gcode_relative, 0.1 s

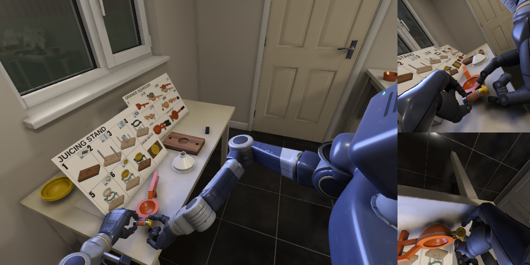R 523 89 41, 97 6 -24, -24 42 -88, 18, tips 15 24 124, 15 70 126, 6 43 74, -10 40 66, -21 39 59. L 573 119 45, 12 -50 -86, -43 75 -50, 5, tips 16 -32 124, 16 -59 125, 7 -45 63, -10 -43 56, -22 -42 51. Base. Camera 162 287 671, 49 -66 -57, -81 -58 -3

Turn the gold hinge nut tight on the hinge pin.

T2 G91 G1 X0.0 Y0.0 Z0.0 A0.0 B0.0 C0.0 S0.0
